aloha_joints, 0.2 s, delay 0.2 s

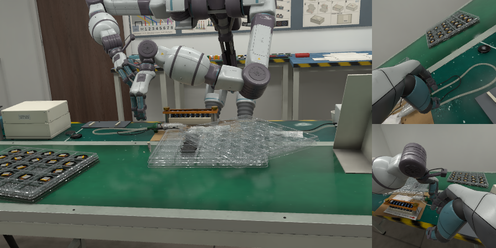R joints 70 98 -72 137 82 -17 37, 459 -278 166, -10 57 -82, 98 17 0, 50, tips 21 23 153, 34 94 155, 9 93 155. L joints 73 6 -67 102 16 -107 78, 630 -184 72, -11 -3 -99, -98 -18 11, 21, tips 21 -38 153, 30 -78 155, 5 -80 155. Torso joints 440. Base. Camera 1962 519 441, -90 -35 -27, -34 94 -6
[1.281, 0.107, -1.162, 1.784, 0.279, -1.869, 1.365, 0.18, 0.021, -0.038, 0.153, 0.030, -0.078, 0.155, 0.005, -0.080, 0.155, 1.222, 1.716, -1.258, 2.389, 1.436, -0.297, 0.651, 0.42, 0.021, 0.023, 0.153, 0.034, 0.094, 0.155, 0.009, 0.093, 0.155, 0.440, 0.000, 0.000, 0.000]

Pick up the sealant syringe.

[1.321, 0.267, -1.151, 1.874, 0.423, -1.623, 1.055, 0.21, 0.021, -0.035, 0.153, 0.030, -0.080, 0.155, 0.005, -0.080, 0.154, 1.222, 1.715, -1.258, 2.389, 1.435, -0.297, 0.651, 0.42, 0.021, 0.023, 0.153, 0.034, 0.093, 0.155, 0.009, 0.094, 0.155, 0.440, 0.000, 0.000, 0.000]
